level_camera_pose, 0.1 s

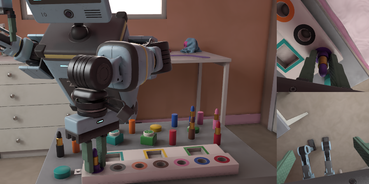R -463 44 904, 0 100 0, -98 0 22, 110. L -99 306 549, 0 100 0, -68 0 -74, 24. Base. Camera 346, 0 25 97, 100 1 0
R384511476500600500402500522110 L475576387500600500432500426024 B500500500

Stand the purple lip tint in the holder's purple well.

L475575388500600500432500426032
